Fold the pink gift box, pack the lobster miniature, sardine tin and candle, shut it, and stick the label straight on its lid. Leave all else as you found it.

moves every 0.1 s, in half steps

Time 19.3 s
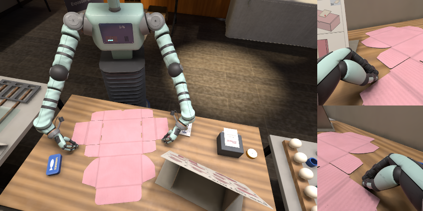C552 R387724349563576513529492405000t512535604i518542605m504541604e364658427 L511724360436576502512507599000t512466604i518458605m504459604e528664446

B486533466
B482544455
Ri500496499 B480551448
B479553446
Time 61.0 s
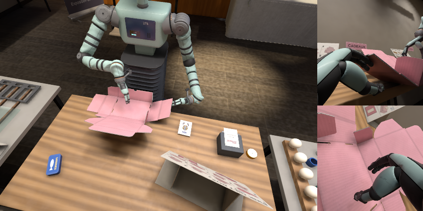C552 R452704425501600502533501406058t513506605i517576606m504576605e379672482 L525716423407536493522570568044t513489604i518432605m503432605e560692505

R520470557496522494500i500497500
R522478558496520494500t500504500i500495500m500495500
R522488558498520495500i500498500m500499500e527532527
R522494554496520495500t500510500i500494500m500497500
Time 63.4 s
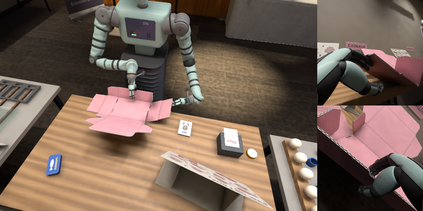C552 R461719442511598485482487402029t513518605i518560605m504561605e390687498 L525716423407536493522570568044t513489604i518432605m503432605e560692505

Rt500504499i500497500m500499500
Rt501512497i500492498m500497499
Rt500502500i500499500m500499500
Rt501507499i500496500m500497500
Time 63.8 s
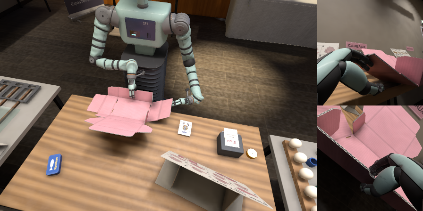C552 R461719442511598485482487402018t513526603i518555604m504558604e390687498 L525716422407536493522570568044t513489604i518432605m503432605e560692505

Rt500497501i500501501m500499501
Rt500501500i500499500m500499500
Rt501510497i500493498m500496499
Rt500500501i500498500m500497500
Rt500499500m499500500
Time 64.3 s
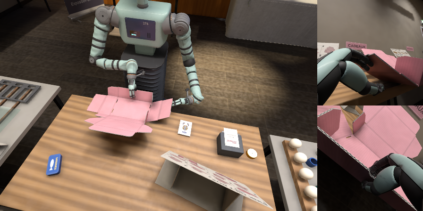C552 R461719442511598485482487402011t513529603i518551604m504555605e390687498 L525716423407536493522570568044t513489604i518432605m503432605e560692505

Rt500504499i500497499m500498499
Rt500499500i500501500m499500500
Rt500506499i500496499m500497500
Rt499496502i500502501m500500501
Rt499498501
Rt501507498i500496499m500497499
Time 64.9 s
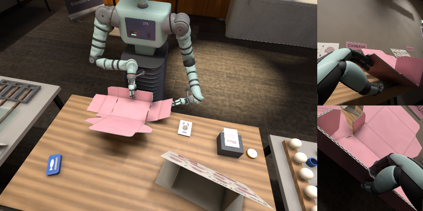C552 R461719442511598485482487402011t513529604i518551605m503554605e390687498 L525716423407536493522570568044t513489604i518432605m503432605e560692505

Rt500499500i500500501m500498500
Rt500504499i500498500
Rt501510497i500494498m500497499
Rt502519493i499488495m500494498
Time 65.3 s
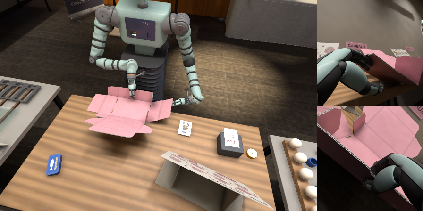C552 R461719442511598485482487402001t513535602i518548604m503550604e390687498 L525716423407536493522570568044t513489604i518432605m503432605e560692505

Rt502520491i499487494m500493497
Ri499487494
Rt502518491i499486494m501494498
hold
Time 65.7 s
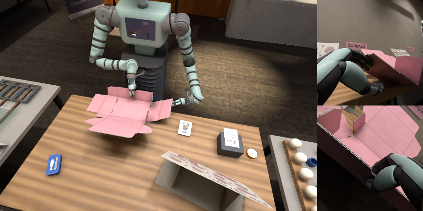C552 R461719442511598485482487402000t513536602i516547604m504548604e390687498 L525716423407536493522570568044t513489604i518432605m503432605e560692505

R499498502503500499500t503519491i500486494
R497496496514500498500i502485494
R497496492527500496500
R497494489532502494500
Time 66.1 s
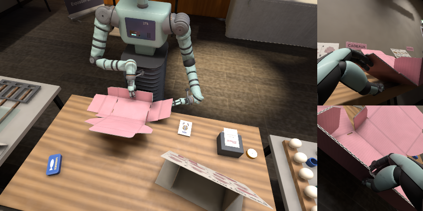C552 R461719441514599498482501402000t515535603i523545604m504547604e391687497 L525716423407536493522570568044t513489604i518432605m503432605e560692505

R498494490532500494500t501521489i495487494e515496480
R499496488531500496500e512494477
R497498489531500496500 L497494501498500499500
R497496489532500494500 L487480500488504496500
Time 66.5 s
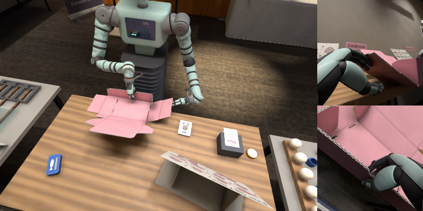C552 R461719440518596522482525405000t515535603i523545604m504547604e395686493 L525716422407536493522571566044t513489604i518432605m503432605e560692505

R497496489530500493500 L474466498480510492500
L469460495474512489500
R499498502505500498500 L470458493470514489500
L469460495468516488500
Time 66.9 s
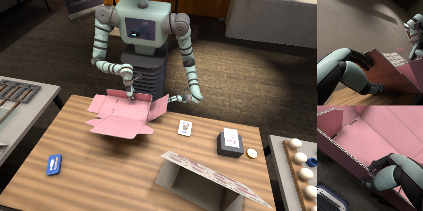C552 R461719439520592532482536408000t515535603i523545604m504548604e397685490 L518708421409542493534581548044t513489604i518432605m503432605e560692503

R499498502t502522488i494487493 L466464496466516487500i499500500
L463468497466516487500
L462472499469516486500i500500501
L462472500470514484500
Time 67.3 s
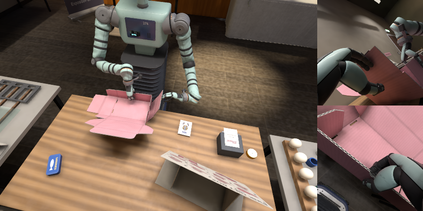C552 R461719439520592532483536408000t513536603i518546604m504548604e397685490 L511702420413549493547586522043t513489604i517433605m503432605e559692498

L460472500470514484500
L459476501470516484500
L458482503470516484500i500498500
L454488506476516485500
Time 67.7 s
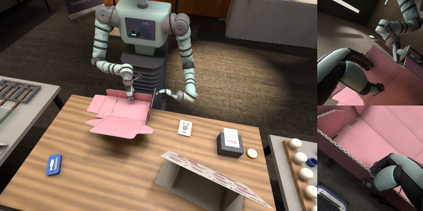C552 R461719439520592532483536408000t513536603i517546604m504548604e397685490 L502698420419557490558582497043t513489604i518433606m503432605e558692493

L452492509483514489500
L451502513492510494500i500498499
L452514511500508496500
L460524500500504491500e473506486
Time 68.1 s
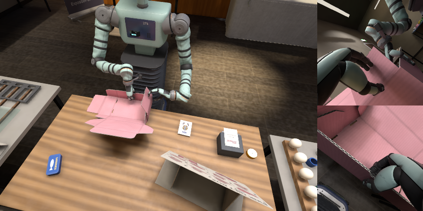C552 R460719439520593532482536408000t512536603i517546604m504548604e397685490 L492701422421561494561578488044t513489604i517431605m503432605e554693491

Rt505522489i499487494m500494497 L470528484498502483500i501499500e475504478
L476528472496500478500
L482528468497498476500
L490516479i500503500
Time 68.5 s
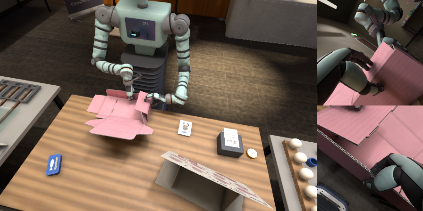C552 R461719439520592532483536408000t512536603i515546604m504548604e397686490 L488707416431572492572568487046t513489604i518429605m503432605e550693485

L496504494498500495500
L499500502499500497500i499504500
Li499505500
Rt504517492i501490496m500495498 Li499505501
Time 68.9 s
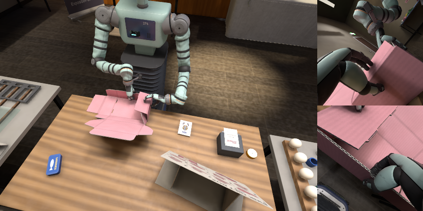C552 R461719439520592532483536408000t512536603i515546604m504548604e397686490 L488707416432573492573567486046t513489604i518429605m503432605e550693484

R499496502t501506498i501497499m500498499 Li499506501
R499494502t500499500i500501500m500501500
Rt500499500m500501500 L499498502i500506500
Rt500498500i499501500m500502500
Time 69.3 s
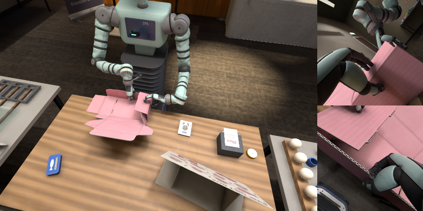C552 R461718439520592532483536408003t512533603i516548604m504550604e397686490 L487707416432573492573567486045t513489604i518431606m503432605e550693484

Rt500498500i499502500m500502500 Li500506499
Rm500502500
Rm500501500
Rt501498500
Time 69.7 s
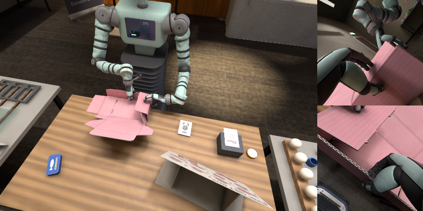C552 R461718439520592532483536408007t512531603i515550604m504552604e397686490 L487707416432573492573567486044t513489604i517432605m503432605e550693484

Rt501488500i501508500m500507500
Rt501486500 Li500506499
R499496502t501486500i502507501m500506501
Rt500493501i502504501
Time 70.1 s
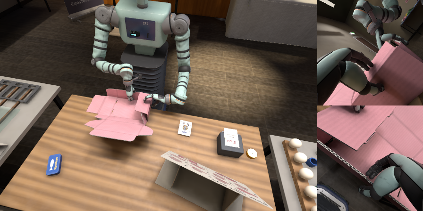C552 R460718439520592532483536408028t513517604i516558605m504558605e397686490 L487707416432573492573567486044t513489604i517433605m503432605e550693484

Rt500499501
Rt500502501m500501500 Li500504500
Rt500503500
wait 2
R489466503t500498500i500503500m500503500
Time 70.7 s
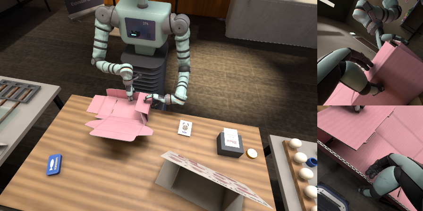C552 R460718439520592532483536408028t513519604i517559605m504560605e397686490 L487707416432573492573567486044t513489604i518433605m503432605e550693484

R478434504t500497500 Li501504500
R473422500496502498500t500495500i500505500m500505500
R469420491490508493500t500497500i500502500m500502500
R458420467479516485500t500494500i500506500m500505500 Li500503500
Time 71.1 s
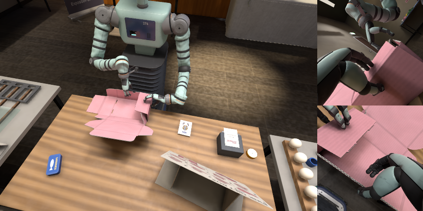C552 R455703438524593528481533408036t513515604i517563605m504564605e394684488 L488707416432573492573567486044t513489604i518433605m503432605e550693484

R446420443467520476500t500498500i500502500m500502500
R441430422463514476500t500494500i500506500m500506500
R438442410463508481500t500498500i500502500m500502500
R440454402464504483500t500494500i500506500m500506500
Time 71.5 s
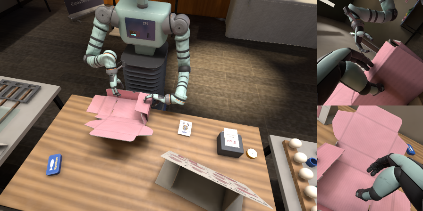C552 R443688421540592501475512404046t513510604i517568605m504569605e384680489 L487707416432573492573567486044t513489604i518433605m503432605e550693484

R440464397467500485500t500498500i500502500m500502500
R440472393472500490500t500493500i500506500m500506500
R441478391472500493500t500498500i500502500m500502500
R442488389474500493500t500493500i500507500m500507500
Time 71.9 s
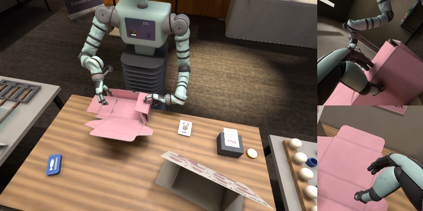C552 R430682398548586483476494403055t513505605i518573605m504573605e379675486 L487707416432573492573567486044t513489604i518433605m503432605e550693484

R441498388479502493500t500498500i500502500m500502500
R442508389482506491500t500493500i500507500m500507500
R445516393487508486500t500497500i500503500m500503500
R451526403492510476500t500492500i500508500m500508500 Li500502500
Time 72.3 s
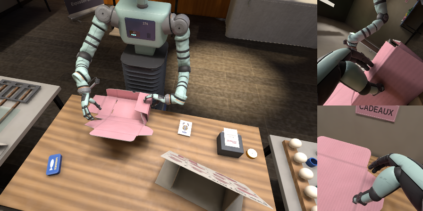C552 R418683373554579471472485405067t513500605i518579606m504579605e380669477 L487707416432573492573567486044t513489604i518433605m503432605e550693484

R462534413498512465500t500493500i500506500m500506500
R486536432504512457500m500505500
R508532454508512454500
R512520477507508470500
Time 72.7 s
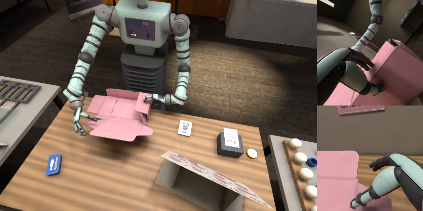C552 R414690358573561468462497407079t512493604i518586605m504585605e388664467 L487707416432573492573567486044t513489604i518432605m503432605e550693484

hold
hold
R500498504500502500500
hold
